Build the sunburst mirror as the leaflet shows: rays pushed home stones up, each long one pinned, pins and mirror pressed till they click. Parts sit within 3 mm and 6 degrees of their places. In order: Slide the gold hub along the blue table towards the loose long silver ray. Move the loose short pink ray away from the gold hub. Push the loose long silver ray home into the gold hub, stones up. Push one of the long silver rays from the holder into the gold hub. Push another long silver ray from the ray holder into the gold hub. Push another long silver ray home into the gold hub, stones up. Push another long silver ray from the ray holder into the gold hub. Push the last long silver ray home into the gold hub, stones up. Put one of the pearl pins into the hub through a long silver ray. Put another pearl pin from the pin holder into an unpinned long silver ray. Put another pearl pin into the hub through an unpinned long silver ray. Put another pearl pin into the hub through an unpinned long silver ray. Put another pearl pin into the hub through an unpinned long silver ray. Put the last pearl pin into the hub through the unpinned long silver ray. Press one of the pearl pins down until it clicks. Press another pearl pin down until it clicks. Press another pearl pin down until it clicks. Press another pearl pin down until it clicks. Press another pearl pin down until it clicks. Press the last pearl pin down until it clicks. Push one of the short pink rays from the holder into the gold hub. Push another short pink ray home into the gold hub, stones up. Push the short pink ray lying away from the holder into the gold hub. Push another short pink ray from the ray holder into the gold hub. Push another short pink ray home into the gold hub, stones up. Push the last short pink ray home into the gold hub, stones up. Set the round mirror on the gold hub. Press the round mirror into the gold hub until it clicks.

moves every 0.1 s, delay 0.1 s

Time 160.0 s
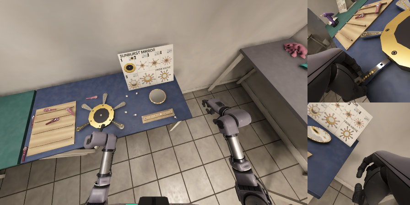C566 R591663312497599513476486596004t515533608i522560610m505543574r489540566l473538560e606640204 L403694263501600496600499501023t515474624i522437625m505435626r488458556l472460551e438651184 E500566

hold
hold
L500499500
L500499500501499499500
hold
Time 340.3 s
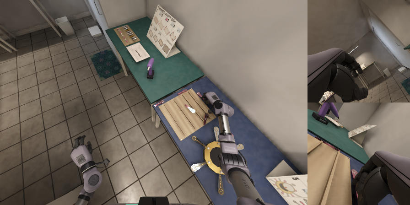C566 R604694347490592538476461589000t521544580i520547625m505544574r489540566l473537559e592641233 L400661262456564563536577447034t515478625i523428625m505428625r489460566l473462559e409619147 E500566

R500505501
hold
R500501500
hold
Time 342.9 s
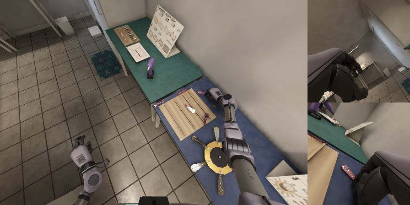C566 R614694357489592538476461589000t521544580i520546624m505544574r489540566l473537559e594631249 L400661262456564563536577447034t515478625i523428625m505428625r489460566l473462559e409619147 E500566

R512475503
R511480503
R507486502
R503494501
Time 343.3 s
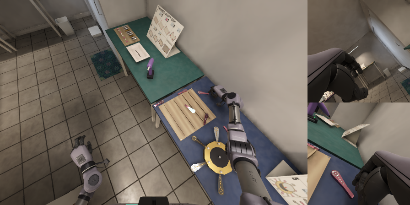C566 R618685357489592538476461589000t521544580i520546624m505544574r489540566l473537559e598630247 L400661262456564563536577447034t515478625i523428625m505428625r489460566l473462559e409619147 E500566

hold
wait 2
Rt500500502i500504501
Rt499498517i501513504
Rt497482538i503535505
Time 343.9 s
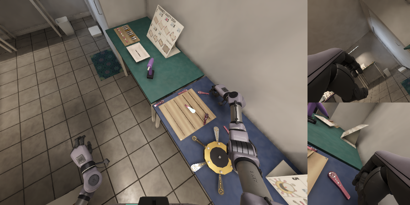C566 R618683358489592538476461589000t521544580i520546624m505544574r489540566l473537559e599630247 L400661262456564563536577447034t515478625i523428625m505428625r489460566l473462559e409619147 E500566

Rt495454541i505552501
Rt496450525i504541498
hold
Rt499483497i501512497
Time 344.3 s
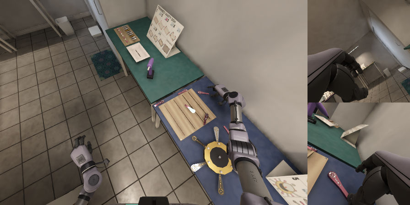C566 R618683358489592538476461589048t516505626i525593628m505544574r489540566l473537559e599630247 L400661262456564563536577447034t515478625i523428625m505428625r489460566l473462559e409619147 E500566

hold
hold
R498499492498497499500t500504501i500499500
R496498483496493498500t500508501i500495500
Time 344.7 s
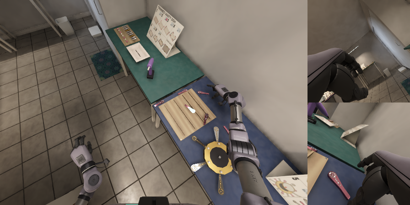C566 R618683358489592538476461589070t515488623i526603625m505544574r489540566l473537559e599630247 L400661262456564563536577447034t515478625i523428625m505428625r489460566l473462559e409619147 E500566

R492498469492486497500t500511501i499492500
R488497457489480495500t500511500i500493499
R486495448487476493500t500510495
R485495445486474492500t500511490i500495497
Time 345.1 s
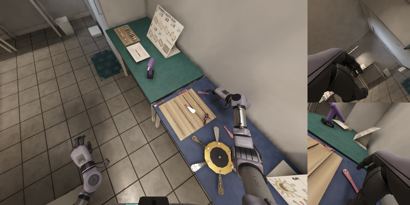C566 R615682345488596526457472586053t515500625i525593626m505544574r489540566l473537559e603631238 L400661262456564563536577447034t515478625i523428625m505428625r489460566l473462559e409619147 E500566

R485496447487475491500t500510486i500493493
R486496451489477491500t500510488i500491488
R489497463492483494500i500491487
R493498478495490496500i500491491
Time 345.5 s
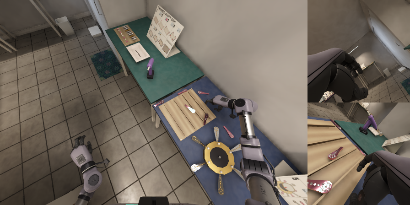C566 R609680321497600505426495567034t516515611i524583619m505544574r489540566l473537559e610631226 L400661262456564563536577447034t515478625i523428625m505428625r489460566l473462559e409619147 E500566

R497499490497495498500t500503499i500496496
R499500497t500502500i500496499
Rt500504500i500499500r500500499
Rt500507499i500496498m500500498r500500498l500501499
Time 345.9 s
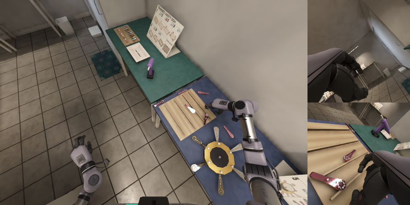C566 R607680315501600500420501560025t516519608i523575610m505544574r489540566l473537559e611631224 L400661262456564563536577447034t515478625i523428625m505428625r489460566l473462559e409619147 E500566

R500502500t499500500i500499500m500499500r500500499l500501500
R498508497t500498500m500500501r500500501l500500501
R495516494m500500501r500500501
R494523492500500501500
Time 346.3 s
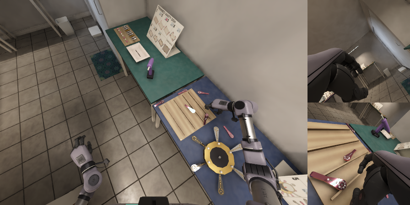C566 R607681314500600500420500560021t515522608i523573609m505543574r489540565l473538559e611632223 L400661262456564563536577447034t515478625i523428625m505428625r489460566l473462559e409619147 E500566

R494525492
R497522495
R499518498
R500510500
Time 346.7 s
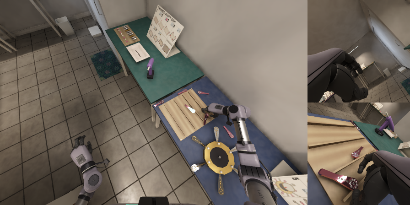C566 R604692311499600500420500560023t516520608i523573610m505544574r489540566l473537560e607635221 L400661262456564563536577447034t515478625i523428625m505428625r489460566l473462559e409619147 E500566

hold
hold
hold
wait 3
R500499499
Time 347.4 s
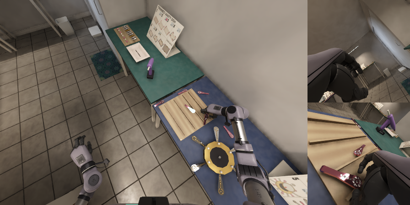C566 R604694311500600500420500560023t516520608i523573610m505544574r489540566l473537560e606636222 L400661262456564563536577447034t515478625i523428625m505428625r489460566l473462559e409619147 E500566

hold
R501500500
hold
hold
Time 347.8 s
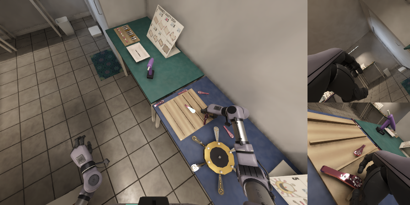C566 R604694311500600500420500560023t516520608i523573610m505544574r489540566l473537560e606636221 L400661262456564563536577447034t515478625i523428625m505428625r489460566l473462559e409619147 E500566

R500502500
R500503501
R500503501
R500503501
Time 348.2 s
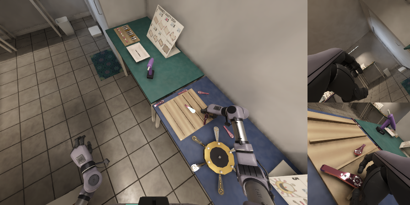C566 R605695311500600500420500560023t516520608i523573610m505544574r489540566l473537560e606636222 L400661262456564563536577447034t515478625i523428625m505428625r489460566l473462559e409619147 E500566

R500503500
R500500500
Rt499499501
Rt499499501
R500500499
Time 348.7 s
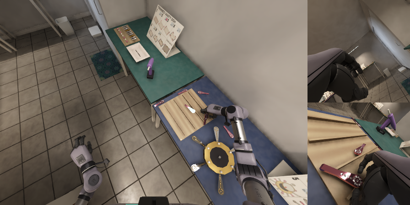C566 R605695312500600500420500560023t516520608i523573610m505544574r489540566l473537560e605636222 L400661262456564563536577447034t515478625i523428625m505428625r489460566l473462559e409619147 E500566

hold
hold
Rt500502501i500498500
Rt500505500i499495500
hold
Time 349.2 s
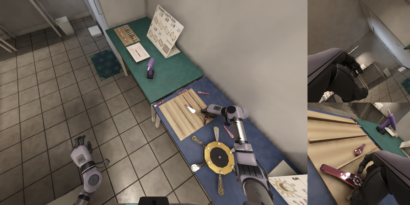C566 R605695311500600500420500560022t515521608i523572610m505544574r489540566l473537560e605636222 L400661262456564563536577447034t515478625i523428625m505428625r489460566l473462559e409619147 E500566

Ri499495500
Ri499495500
Rt500501500i499495500
Rt500502500i499495500
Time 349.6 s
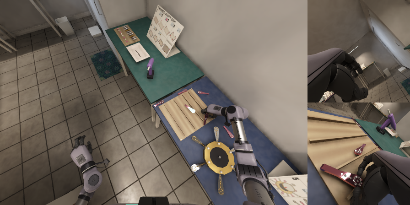C566 R605695311500600500420500560015t515525608i523565610m505544574r489540566l473537560e605636222 L400661262456564563536577447034t515478625i523428625m505428625r489460566l473462559e409619147 E500566

Ri500497498l500500499
Rt501509497i499491495m500500497r500500498l500500498
R500501500t502515494i499486492r500500497l500500497
Rt502517493i499485492m500500497r500500497
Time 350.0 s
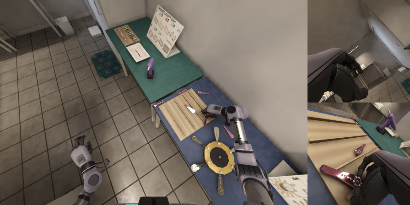C566 R605695311500600500420500560012t515526608i522562608m505544573r489540565l473537558e605636222 L400661262456564563536577447034t515478625i523428625m505428625r489460566l473462559e409619147 E500566

Rt503518493i499484492m500500497r500500497l500500498
Rm500500497r500500497l500500498
Rm500500497r500500497l500500498
Ri499485493m500500497r500500497l500500498
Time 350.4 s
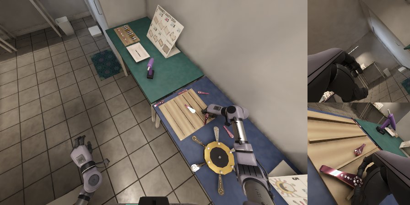C566 R605695311500600500420500560011t514527608i522562608m505544569r489540561l473537556e605636222 L400661262456564563536577447034t515478625i523428625m505428625r489460566l473462559e409619147 E500566

hold
Rt504518492m500500497r500501497l500501498
R500498500
R499492500m500500497l500501498
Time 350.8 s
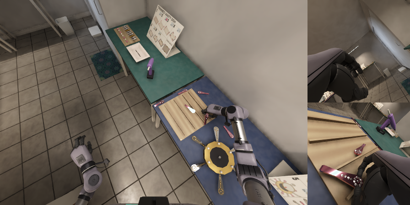C566 R605695311500600500420500560011t514527608i522562608m505544565r488541557l473538553e605636222 L400661262456564563536577447034t515478625i523428625m505428625r489460566l473462559e409619147 E500566

R499485499m500501498r500501499
R500478500t504519490i499487494r500502499l500501499
R500474499500498500500
R497480492500493500500
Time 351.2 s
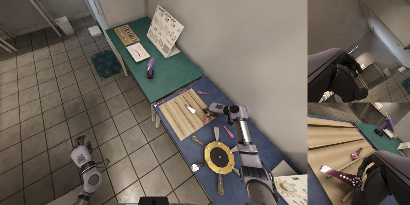C566 R605687311500600500420500560011t514527610i522560607m505545563r488542556l472539552e608634221 L400661262456564563536577447034t515478625i523428625m505428625r489460566l473462559e409619147 E500566

R493491481500486500500
R487501466500475500500
R482505455500466501500
R480507452500463501500
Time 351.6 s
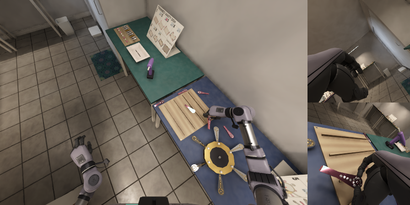C566 R600684300501600500406500535011t514527610i522560607m505545563r488543556l472539552e613631216 L400661262456564563536577447034t515478625i523428625m505428625r489460566l473462559e409619147 E500566

R482507454500464501500
R487505465499473501500t505520489i499488496l500501499
R492503479499484500500
R496502491499492500500
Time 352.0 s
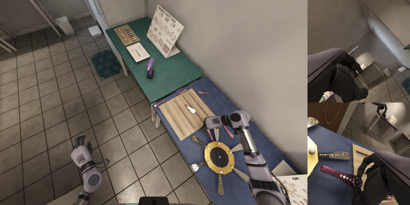C566 R593686283500600501400500490011t514527610i522560608m505545563r488543556l472540551e614631209 L400661262456564563536577447034t515478625i523428625m505428625r489460566l473462559e409619147 E500566

hold
R500500500
hold
hold
R499503500501500497500
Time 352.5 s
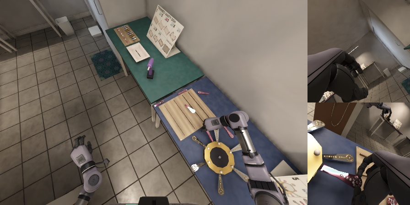C566 R593687282500600500401500486011t514527610i522561609m505545563r488543556l472540551e613632209 L400661262456564563536577447034t515478625i523428625m505428625r489460566l473462559e409619147 E500566

R499506500502500494500
R498510499503499489500
R498512499504499485500
R497512500503500486500
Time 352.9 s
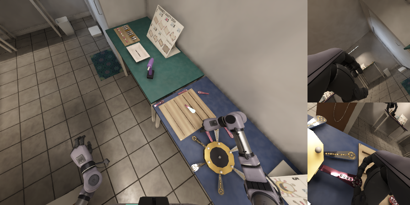C566 R593689282509600503402510485011t514527610i522561609m505545563r488543556l472540551e609635208 L400661262456564563536577447034t515478625i523428625m505428625r489460566l473462559e409619147 E500566

R498511500502500490500
R499512500502499494500
R500512499
R500508499
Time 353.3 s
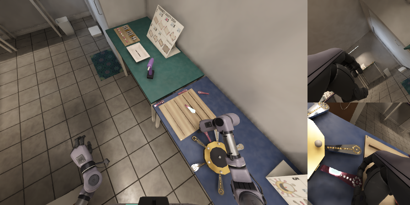C566 R593695282524597507404525486011t514527610i522561609m505545563r488543556l472540551e599642206 L400661262456564563536577447034t515478625i523428625m505428625r489460566l473462559e409619147 E500566

Rt504520488
hold
hold
R500499499
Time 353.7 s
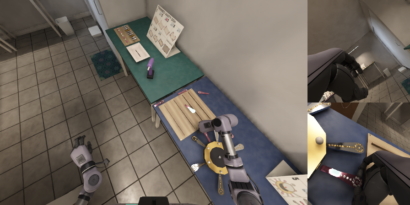C566 R593697282525597507404526485011t514527609i522561609m505545563r488543556l472540551e598643206 L400661262456564563536577447034t515478625i523428625m505428625r489460566l473462559e409619147 E500566

R501498498502501500500
R502497498504502500500
R502498497
R501499497501500501500
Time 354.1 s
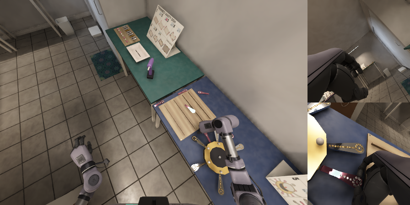C566 R593696281525596509404526487010t514527609i522561609m505545563r488543556l472540551e600642203 L400661262456564563536577447034t515478625i523428625m505428625r489460566l473462559e409619147 E500566

R501500498
R501500497
R501500496
R502500495
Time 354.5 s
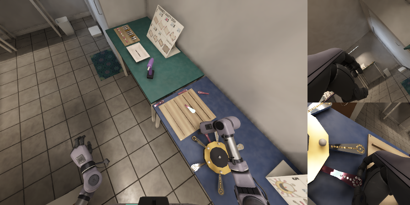C566 R593696280524596510404525488010t514527609i522561609m505545563r488543556l472540551e602640202 L400661262456564563536577447034t515478625i523428625m505428625r489460566l473462559e409619147 E500566

R502500495
R502500495
R502500495t506519487i499487495
R500500500
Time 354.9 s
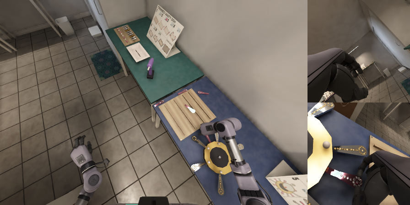C566 R594696278524596510404525488010t513527609i522561609m505545563r488543556l472540551e604639199 L400661262456564563536577447034t515478625i523428625m505428625r489460566l473462559e409619147 E500566

hold
hold
hold
hold
hold
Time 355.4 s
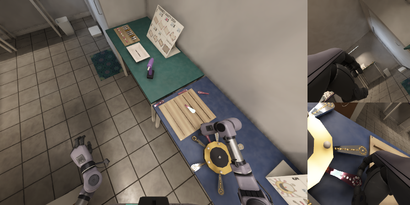C566 R594696278524597510404525487010t514528609i522562610m505545563r488543556l472540551e604639200 L400661262456564563536577447034t515478625i523428625m505428625r489460566l473462559e409619147 E500566

hold
R500500499
R501500497
R501500496
R500500500
hold
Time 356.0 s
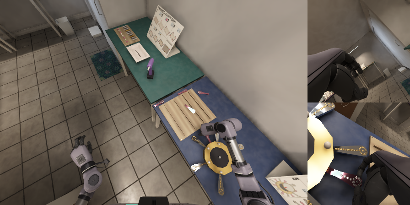C566 R594695278524597511404525488010t514528609i522562610m505545563r488543556l472540551e605638199 L400661262456564563536577447034t515478625i523428625m505428625r489460566l473462559e409619147 E500566

hold
hold
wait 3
R500501499
R500502499
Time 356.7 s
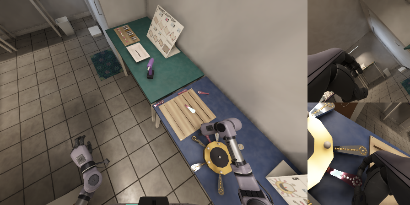C566 R594696278524597510404525487010t514528609i522562610m505545563r488543556l472540551e604639200 L400661262456564563536577447034t515478625i523428625m505428625r489460566l473462559e409619147 E500566

R500502499
hold
R500501500
hold
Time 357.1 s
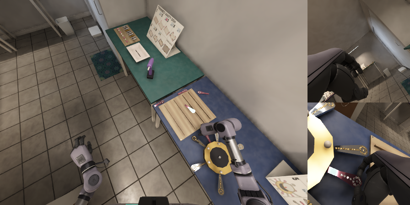C566 R594696278524597510404525487010t514528609i522562610m505545563r488543556l472540551e604639199 L400661262456564563536577447034t515478625i523428625m505428625r489460566l473462559e409619147 E500566

hold
hold
R500500498
R500500497
R501500495
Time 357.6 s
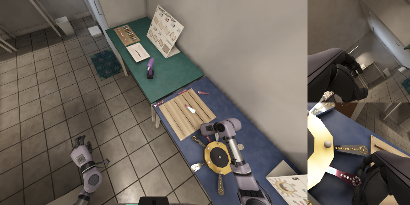C566 R594696278524597510404525488010t514528609i522562610m505545563r488543556l472540551e604639199 L400661262456564563536577447034t515478625i523428625m505428625r489460566l473462559e409619147 E500566

R502500494
R502501495
R502501495
R502500495
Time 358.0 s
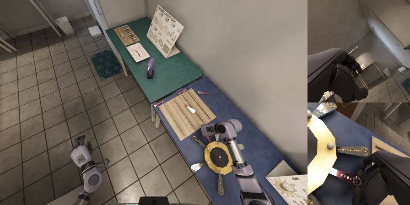C566 R595696276524597510404525488010t514528609i522562610m505545563r488543556l472540551e605638198 L400661262456564563536577447034t515478625i523428625m505428625r489460566l473462559e409619147 E500566

R502500495
R501500495
R501500495
R501500495
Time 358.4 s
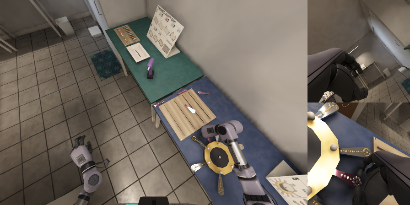C566 R595696274524597510404525488010t514528609i522562610m505545563r488543556l472540551e607636196 L400661262456564563536577447034t515478625i523428625m505428625r489460566l473462559e409619147 E500566

R500500500
Rt507519486
hold
hold
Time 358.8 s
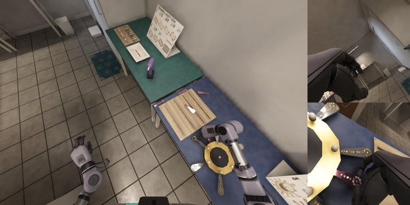C566 R596696274524597510404525488010t515528609i522562610m505545563r488543556l472540551e607636196 L400661262456564563536577447034t515478625i523428625m505428625r489460566l473462559e409619147 E500566

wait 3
R500500499
R500500497
R501500496
R501500496
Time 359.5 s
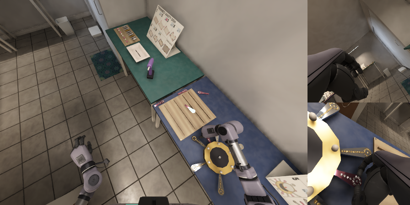C566 R596696274524597510404525487010t514528609i522563610m505545563r488543556l472540551e607636196 L400661262456564563536577447034t515478625i523428625m505428625r489460566l473462559e409619147 E500566

R501500495
R500500499
R500500501
hold
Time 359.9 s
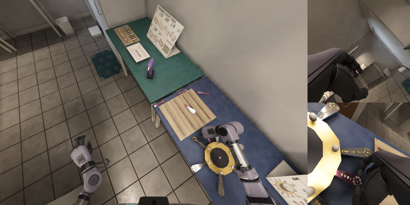C566 R596696273524597510404525487010t514529609i522563610m505545563r488543556l472540551e608635195 L400661262456564563536577447034t515478625i523428625m505428625r489460566l473462559e409619147 E500566

hold
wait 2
Rt503510495i499492498
Rt499500500i500499500
Rt500499500i500501500
